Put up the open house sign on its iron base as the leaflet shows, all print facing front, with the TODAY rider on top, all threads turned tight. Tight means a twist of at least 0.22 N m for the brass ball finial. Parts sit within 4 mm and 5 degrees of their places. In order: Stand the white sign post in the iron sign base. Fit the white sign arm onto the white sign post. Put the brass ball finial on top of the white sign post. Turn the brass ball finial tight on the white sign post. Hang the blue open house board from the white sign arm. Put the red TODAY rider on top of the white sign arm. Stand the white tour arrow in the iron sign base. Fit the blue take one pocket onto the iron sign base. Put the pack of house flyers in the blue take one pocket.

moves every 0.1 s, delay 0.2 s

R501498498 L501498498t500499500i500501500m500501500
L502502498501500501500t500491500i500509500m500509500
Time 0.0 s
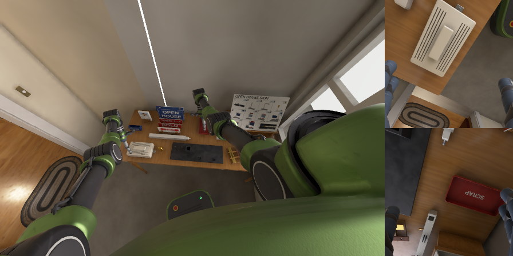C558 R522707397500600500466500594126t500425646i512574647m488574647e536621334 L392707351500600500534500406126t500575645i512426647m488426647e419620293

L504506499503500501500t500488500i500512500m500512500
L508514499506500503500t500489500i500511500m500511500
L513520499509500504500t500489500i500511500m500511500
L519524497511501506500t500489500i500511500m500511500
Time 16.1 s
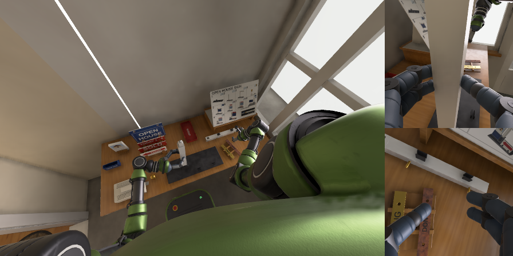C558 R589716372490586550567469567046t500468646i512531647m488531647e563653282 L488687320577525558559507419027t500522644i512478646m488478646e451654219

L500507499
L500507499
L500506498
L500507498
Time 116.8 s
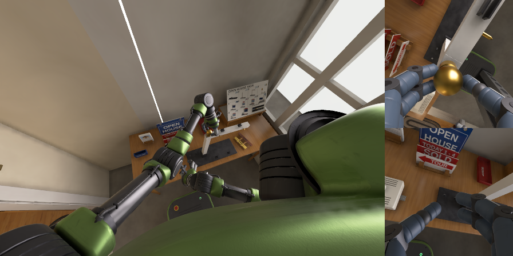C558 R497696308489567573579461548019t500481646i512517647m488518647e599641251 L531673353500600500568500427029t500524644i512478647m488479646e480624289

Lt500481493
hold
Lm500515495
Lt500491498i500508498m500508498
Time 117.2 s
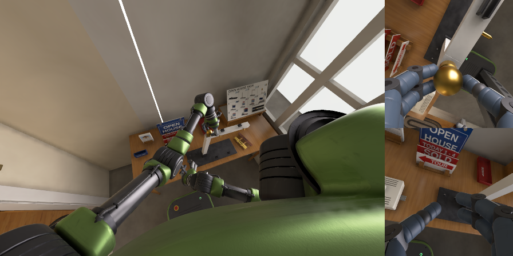C558 R497696308489567573579461548019t500481646i512517647m488518647e599641251 L532673354500600499568499427029t500524644i512478647m488479646e480623290

Lt500500501i500501500m500501500
L499498499500489500500t500501500i500499500m500499500
L499499499500468500500t500502500i500497500m500497500
L499499499500449501500t500502499
L499499498500438500500
L500499498500446499500t500496499i500505499m500504499
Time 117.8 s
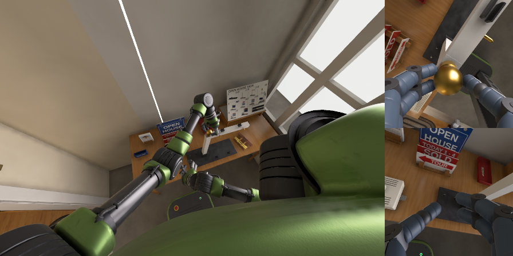C558 R497696308489567573579461548019t500481646i512517647m488518647e599641251 L531673354500600500582500442034t500527645i512476647m488475647e478628286

L500499497500465499500t500485496i500514496m500512497
L500499498500496499500t500499501i500504500m500503500
L500500499501529500500t500496500i500505499m500505499
L499500499501553500500t500485495i500512496m500513496
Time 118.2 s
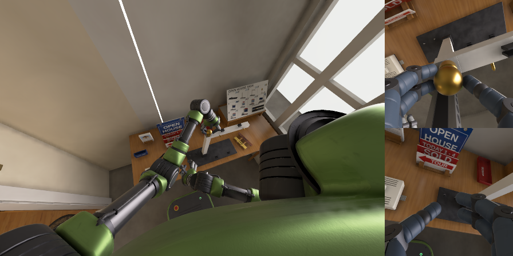C558 R497696308489567573579461548019t500481646i512517647m488518647e600641251 L532673354500600499600500494030t500524644i512478646m488477646e476634280

L499500498500566500500t500476490i500519493m500519493
L500499497500558499500t500478491m500516494
L500498497499537499500i500520493m500517494
hold
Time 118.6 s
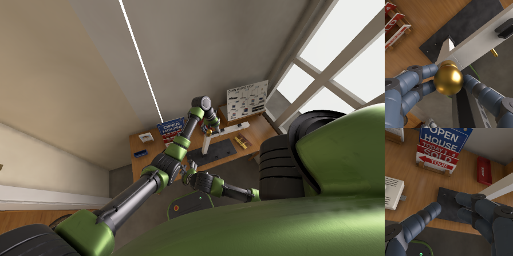C558 R497696308489567573579461548019t500481646i512517647m488518647e599641251 L531673354500600500581501441029t500524644i512478647m488479646e479625289

L500498497500507500500
L500498498t500480493
Li500519493
hold
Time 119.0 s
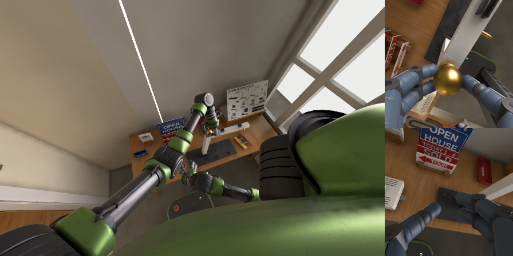C558 R497696308489567573579461548019t500481646i512517647m488518647e599641251 L531673354500600500566499425028t500523644i512478647m488478646e480623290

L500498499500500500500t500478492i500521493m500519494
L500498499500495500500t500477491i500523492m500520493
L500498499500489500500t500476490i500523491
L500498498501490500500
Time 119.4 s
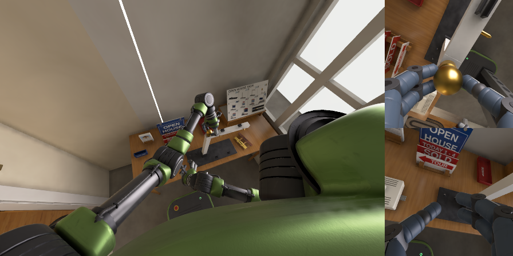C558 R497696308489567573579461548019t500481646i512517647m488518647e599641251 L532673354501600499567499426028t500523644i512478647m488479646e480623290

hold
hold
hold
hold
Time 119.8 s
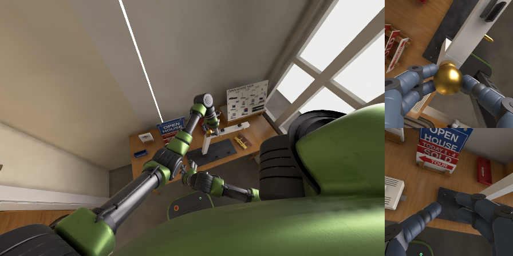C558 R497696308489567573579461548019t500481646i512517647m488518647e599641251 L532673354501600500573499432028t500523644i512478647m488479646e480625289

L499498499t500488496i500512496m500511497
Lt500501500i500501500m500501500
Lt500501500i500499500m500499500
Lt500502500i500497500m500497500
Lt500503500i500497500m500496500
Lt500508501i500490500m500491500
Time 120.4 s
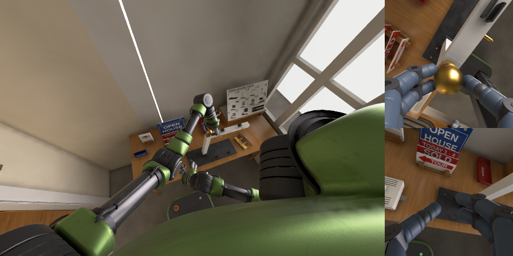C558 R497696308489567573579461548019t500481646i512517647m488518647e599641251 L532673354501600500573500432033t500525644i512475647m488476647e480625289

Lt500508501i500492499m500491500
Lt500505501m500494500
hold
hold
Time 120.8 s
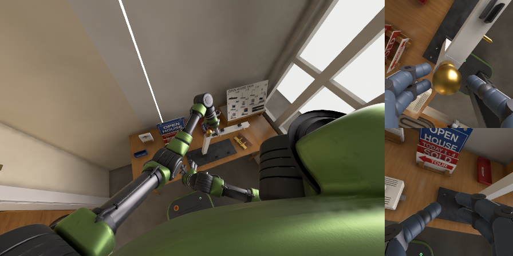C558 R497696308489567573579461548019t500481646i512517647m488518647e599641251 L532673354501600500574500432049t500533645i512468647m488468647e479625289

R499499496499500500500 L499498498t500501500
R500498491497500500500 L499496498
R501498483493500499500 L498491497500499500500
R501497474488500499500 L497485496501498499500
R502496464484501498500 L494477497503496497500
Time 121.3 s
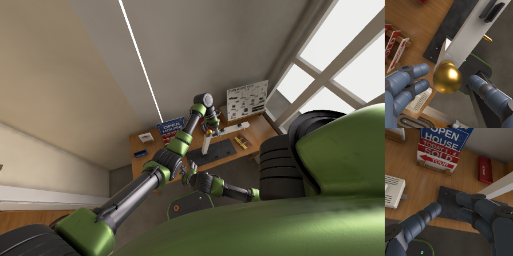C558 R497695306489570571579463549019t500481646i512517647m488518647e600641252 L531672354500600500574500432050t500534645i512467646m488467647e479625289

R502494456480501498500 L489469499505493495500
R503494450478501497500 L480464503507489494500t500492500i500508500m500509500
R503494448476501497500 L470462508509486493500t500489500i500512500m500512500
R503494450477501497500 L461462514510484492500t500488500i500512500m500512500
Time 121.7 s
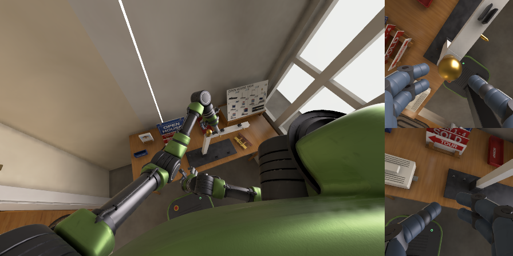C558 R498694292491583555579472555019t500481646i512517647m488518647e602640256 L528663354505600505578499438048t500533645i512468646m488469647e476629286

R502494455479501497500 L454463518511483493500m500503500
R502495463483501497500 L450463520510483493500t500494498i500505499m500506498
R501496472487500498500 L449463520510484494500t500498500i500502500m500504500
R501498481492500499500 L448463520509485495500t500495499i500503499m500505499
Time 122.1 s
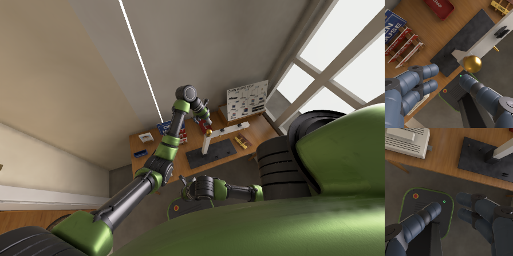C558 R500693277494594533579484560019t500481646i512517647m488518647e602641260 L515650360511598519589499454025t500521645i512480646m488479646e468633284

L448463519509486496500t500487496i500510497m500510497
R500499495498500500500 L447463518509486497500t500500501i500500501m500501500
L447462517508487497500t500494498i500506499m500507499
L447462516508487497500t500506503i500497502m500496502
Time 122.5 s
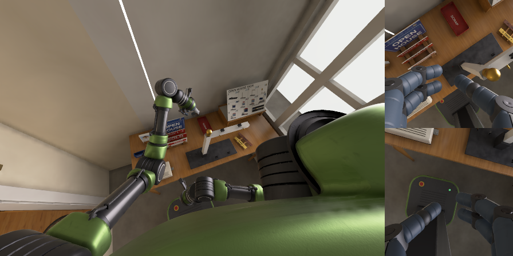C558 R500692272495596526579487561019t500481646i512517647m488518647e602641261 L497638368512594531595497470009t500512643i512486645m488487645e460634285

L447461515507488498500
L447462515507488498500
L447461514507488498500
L447461514508488498500
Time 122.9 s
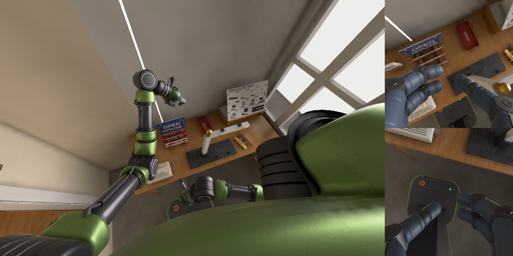C558 R500692272495597526579488561019t500481646i512517647m488518647e602641260 L479625374510591541599496484017t500518645i512483646m488484646e452632289

L447461513508487498500
L447461513508487498500
L447461513508487497500
L447461513508488497500
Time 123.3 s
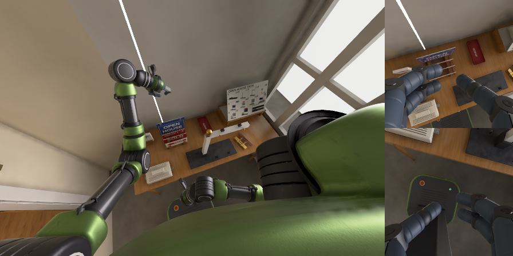C558 R500692272495597526578488561019t500481646i512517647m488518647e602641260 L462612379506587550600494498018t500518646i512483647m488483646e444628293

L447462513508488497500
L450463512508488498500
L455467511507489498500
L463472509506491498500
